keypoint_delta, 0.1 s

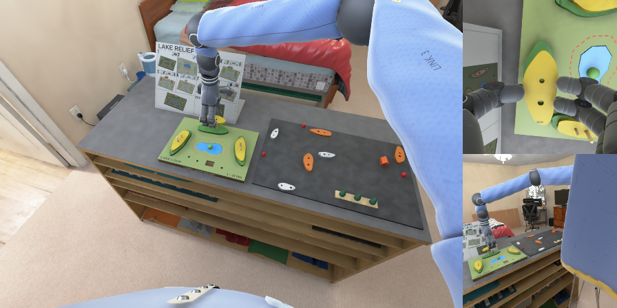R -77 628 692, 0 100 0, -22 0 -98, 39, tips 0 -31 159, 15 30 160, -15 29 160. Base. Camera 719, 0 78 62, 100 0 0

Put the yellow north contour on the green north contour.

R497507502498500488500501518t500506497i500495498m500496499 B500500500
